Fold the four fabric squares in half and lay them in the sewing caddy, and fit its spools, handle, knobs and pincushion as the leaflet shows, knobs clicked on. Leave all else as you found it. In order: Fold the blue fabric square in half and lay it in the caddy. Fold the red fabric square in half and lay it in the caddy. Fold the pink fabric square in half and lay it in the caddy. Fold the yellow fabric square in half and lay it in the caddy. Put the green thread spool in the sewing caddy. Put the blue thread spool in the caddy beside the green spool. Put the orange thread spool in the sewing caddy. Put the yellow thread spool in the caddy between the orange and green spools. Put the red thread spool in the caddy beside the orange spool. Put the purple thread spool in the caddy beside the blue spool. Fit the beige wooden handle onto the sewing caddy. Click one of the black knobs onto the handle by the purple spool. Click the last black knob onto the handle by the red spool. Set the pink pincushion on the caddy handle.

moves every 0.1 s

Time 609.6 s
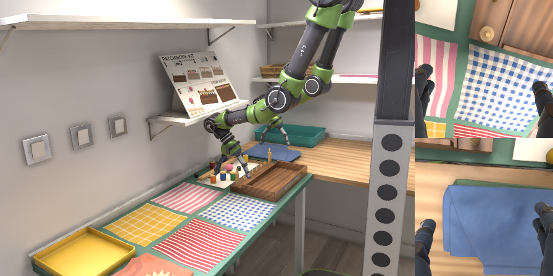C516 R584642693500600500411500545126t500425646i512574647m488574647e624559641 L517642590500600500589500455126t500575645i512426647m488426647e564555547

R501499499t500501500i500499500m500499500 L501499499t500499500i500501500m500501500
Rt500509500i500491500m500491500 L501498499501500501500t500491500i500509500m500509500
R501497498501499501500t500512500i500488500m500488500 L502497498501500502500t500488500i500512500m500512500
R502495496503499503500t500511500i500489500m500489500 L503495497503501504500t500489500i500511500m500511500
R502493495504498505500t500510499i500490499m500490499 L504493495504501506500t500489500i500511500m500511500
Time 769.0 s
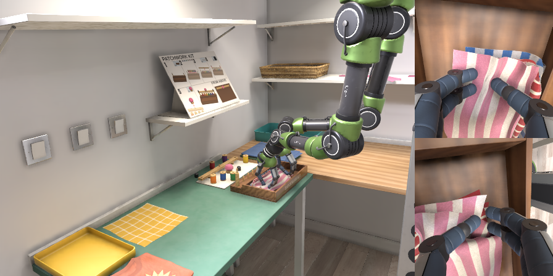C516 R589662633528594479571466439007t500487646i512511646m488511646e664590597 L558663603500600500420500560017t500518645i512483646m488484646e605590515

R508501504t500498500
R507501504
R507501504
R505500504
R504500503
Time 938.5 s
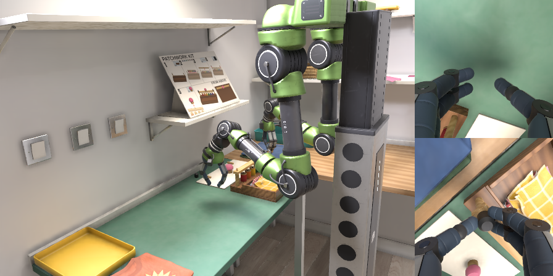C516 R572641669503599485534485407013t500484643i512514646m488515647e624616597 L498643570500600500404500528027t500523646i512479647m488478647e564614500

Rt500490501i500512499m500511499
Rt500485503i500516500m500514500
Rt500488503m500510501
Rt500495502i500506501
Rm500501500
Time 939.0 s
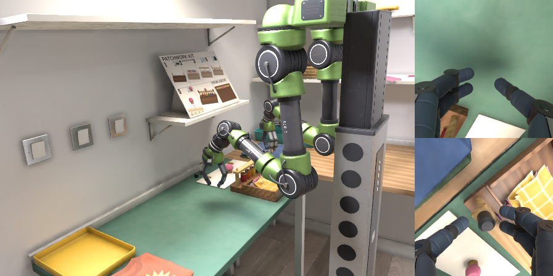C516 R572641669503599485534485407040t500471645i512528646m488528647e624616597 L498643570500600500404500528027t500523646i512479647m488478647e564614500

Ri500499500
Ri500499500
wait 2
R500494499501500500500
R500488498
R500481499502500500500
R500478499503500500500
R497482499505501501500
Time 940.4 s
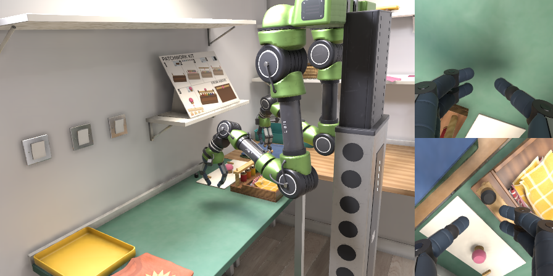C516 R565634668500600495533496406039t500472645i512528646m488528646e624616598 L498643570500600500404499528027t500523646i512479647m488478647e564614500

R457506492507503506500
R460506490506503506500
R463506488506503506500
R465507487505504506500
R467507485505504507500
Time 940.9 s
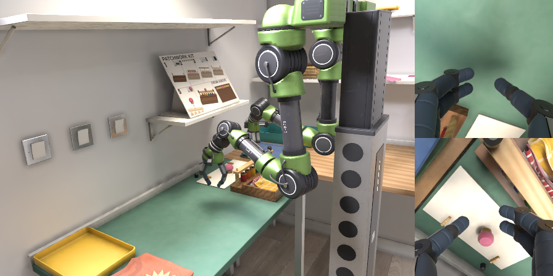C516 R547637665491599505528507404039t500472645i512528646m488528646e622616600 L498643570500600500404499528027t500523646i512479647m488478647e564614500

R467508484505504507500
R468509482504504507500
R468509481504504507500
R468510480504505507500
R468510480504505507500
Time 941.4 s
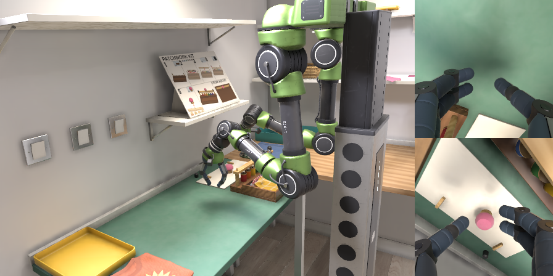C516 R533641658483598512521516403039t500472645i512528646m488528646e621616601 L498643570500600500404500528027t500523646i512479647m488478647e564614500

R468510481504505506500
R468510481503505506500
R469510482502505506500
R469511484502505505500
R469510486501505504500
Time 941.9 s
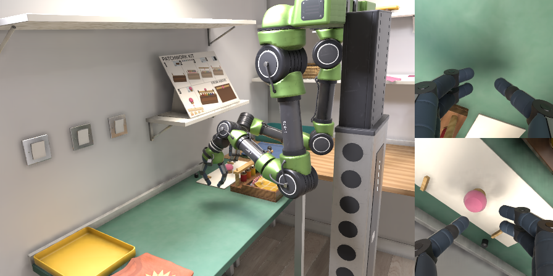C516 R520645651476595518512521403039t500472645i512528646m488528646e616616603 L497643570500600500404500528027t500523646i512479647m488478647e564614500

R469510488501505504500
R468509490500505503500
R468509493499505502500
R466509496498505501500
R464508499498506501500
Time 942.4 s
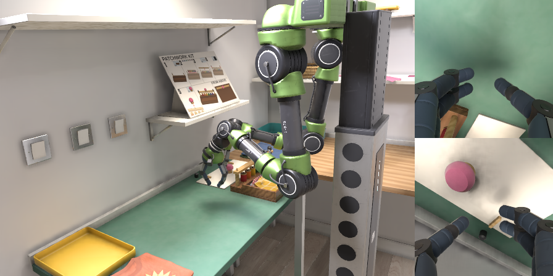C516 R508649648474595520505522403039t500472645i512528646m488528646e605615604 L497643570500600500404499528027t500523646i512479647m488478647e564614500

R463508501497507501500
R462507502497507501500
R462507504497507500500
R462507505497506499500
R464508506496506498500
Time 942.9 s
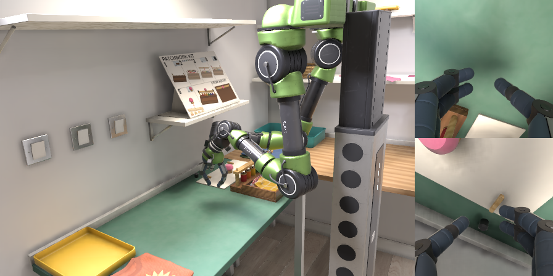C516 R491653649476595518495518402039t500472645i512528646m488528646e588610607 L497643570500600500404499528027t500523646i512479647m488478647e564614500

R466509507496505498500
R469510508494504497500
R472511509492503495500
R475512510488502492500
R479514509485501489500
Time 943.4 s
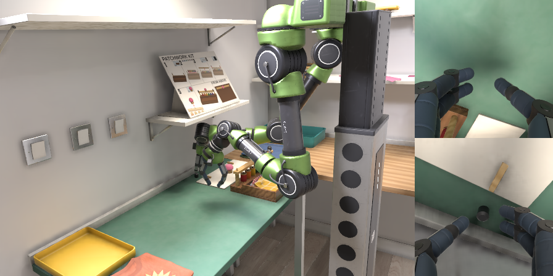C516 R478658652483598510490509401039t500472645i512528646m488528646e570601612 L497643570500600500404499528027t500523646i512479647m488478647e564614500

R486516507486501488500
R493516504488500489500
R498515502491500491500
R500511500494500493500
R501506500
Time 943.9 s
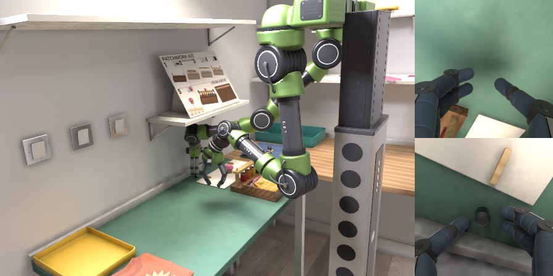C516 R474664653497600495490495401039t500472645i512528646m488528646e556588618 L497643570500600500404500528027t500523646i512479647m488478647e565614500

hold
R502501500
hold
L501499500
hold
Rt500505500i500495500m500495500
R502500500
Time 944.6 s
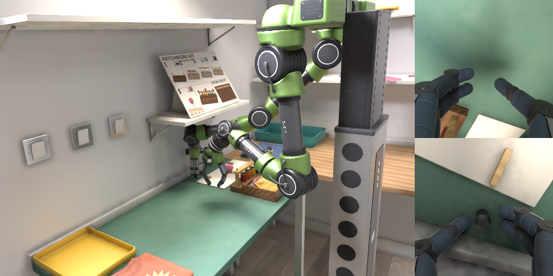C516 R474665653499600493490493401039t500472645i512528646m488528646e554587619 L497643570500600500404500528027t500523646i512479647m488478647e564614500

R502500501t500505500
Rt500505500i500495500m500495500
Rt500505500i500496500m500496500
Rt500505500i500496500m500496500
Rt500505500i500495500m500495500
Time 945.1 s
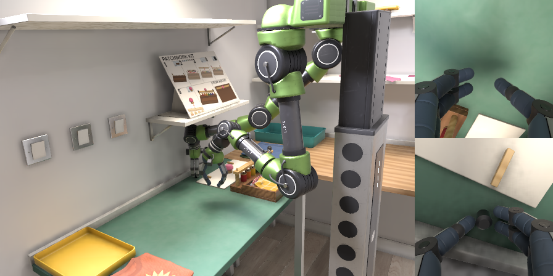C516 R474666654499600493490493401023t500480645i512520646m488521646e554587619 L497643570500600500404500528027t500523646i512479647m488478647e564614500

Rt500505500
Rt500505500i500496500m500496500
Rt500505500i500495500m500495500
Rt500499500i500498500m500500501
Rt500514494i500490496m500490496
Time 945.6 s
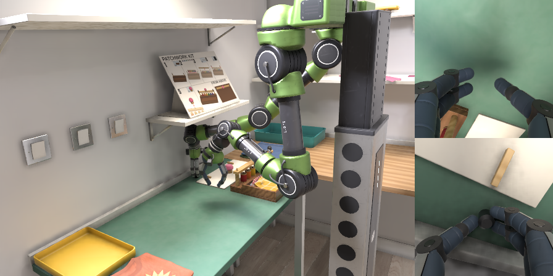C516 R474665654499600493490493401015t500484646i512516647m488517647e554587619 L497643570500600500404500528027t500523646i512479647m488478647e564614500

Rt500527484i500480490m500479490
Rt500532480i500476488m500475487
Rt500529482
Ri500475488m500474487
Ri500474488m500473487
Rt500528483i500474487m500472486
Rt500529482i500473486m500471485
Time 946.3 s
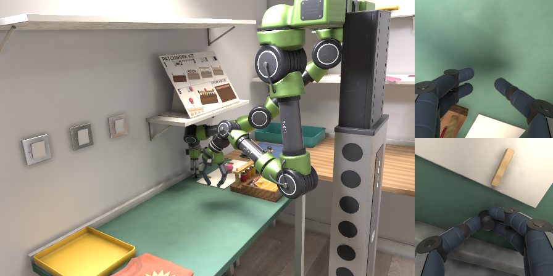C516 R474666654499600493490493401009t500489643i512515646m488516646e554587619 L497643570500600500404500528027t500523646i512479647m488478647e564614500

R502497499501500502500i500472486
R502493499502500503500t500530482m500470485
R504489498504500506500t500530481i500471485m500470484
R506487496507499508500
R510486492510498512500
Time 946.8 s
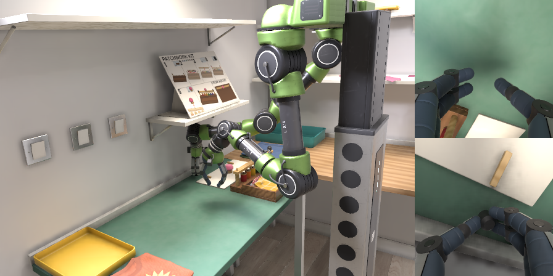C516 R475662653493600499490498400009t500489643i512515646m488516646e559592617 L497643570500600500404500528027t500523646i512479647m488478647e564614500

R515486487513497514500
R520487483513495514500
R523488480512494512500
R523489479509493508500
R523489479506493505500
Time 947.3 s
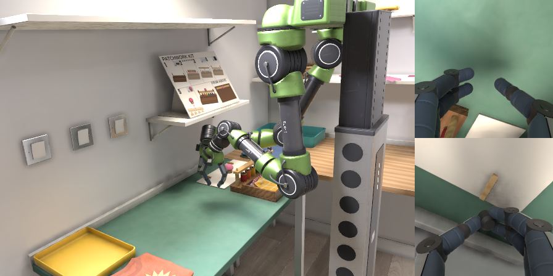C516 R482658646476596513497513401009t500489643i512515646m488516646e579606609 L498643570500600500404500528027t500523646i512479647m488478647e564614500

R523490478504492502500
R523490478504492501500
R523490477503492500500
R524490476503492500500
R524489476503491499500
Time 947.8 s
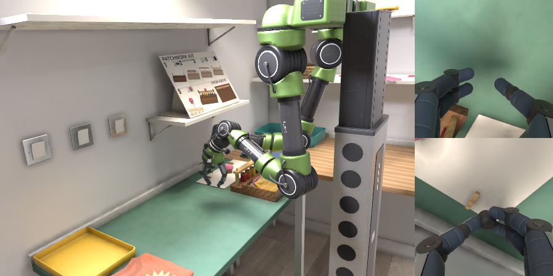C516 R490654638474595515507517402009t500489643i512515646m488516646e592611604 L497643570500600500404500528027t500523646i512479647m488478647e564614500

R524489476503491499500t500529482m500469483
R523488477503491499500
R522488478503490498500
R521486478502489497500
R520483479500489495500
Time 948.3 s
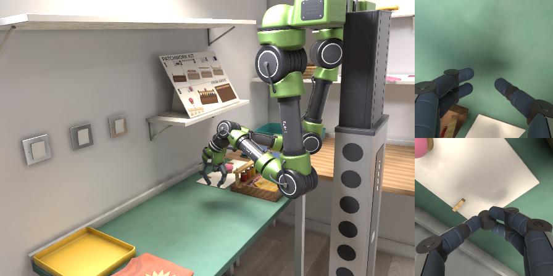C516 R500649628474595515522521405009t500489643i512515646m488516646e603614602 L497643570500600500404500528027t500523646i512479647m488478647e564614500

R519480479498488493500
R518478480497487492500
R518477480495487490500
R518477480494486489500
R518478480492486488500
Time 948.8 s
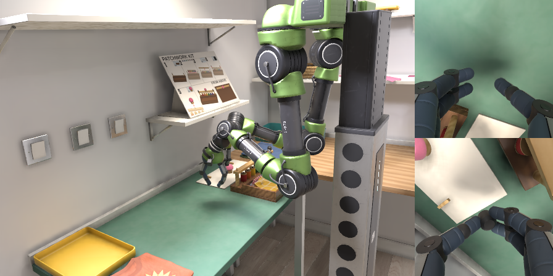C516 R507641620483598507539513409009t500489643i512515646m488516646e605615602 L497643570500600500404500528027t500523646i512479647m488478647e564614500

R519481480492486487500
R520485480491488487500
R521490480491489488500t500529483i500471484
R521494480490490488500
R522497480489490488500
